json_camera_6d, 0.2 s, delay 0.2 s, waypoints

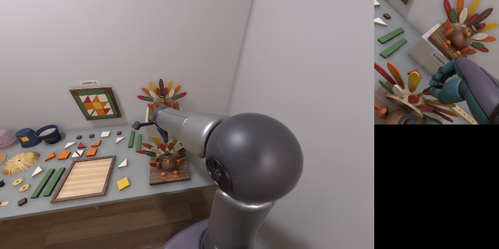R -118 51 694, 3 72 69, -27 -66 70, 0, tips 15 38 124, 23 53 125, 6 52 125, -10 43 56, -22 42 51. Base. Head -20 40. Camera 681, 0 -77 -64
{"arm": {"position": [-0.118, 0.051, 0.694], "rotation": [-0.962, 0.207, -0.176, -0.270, -0.663, 0.698], "gripper": 0.000, "thumb": [0.015, 0.038, 0.124], "index": [0.023, 0.053, 0.125], "middle": [0.006, 0.052, 0.125], "ring": [-0.010, 0.043, 0.056], "little": [-0.022, 0.042, 0.051]}, "base": [0.000, 0.000, 0.000], "head": [-0.342, 0.697]}

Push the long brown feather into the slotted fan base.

{"arm": {"position": [-0.118, 0.057, 0.699], "rotation": [-0.964, 0.205, -0.169, -0.264, -0.662, 0.701], "gripper": 0.000, "thumb": [0.016, 0.051, 0.120], "index": [0.021, 0.045, 0.123], "middle": [0.005, 0.046, 0.123], "ring": [-0.010, 0.043, 0.055], "little": [-0.021, 0.042, 0.051]}, "base": [0.000, 0.000, 0.000], "head": [-0.339, 0.699]}
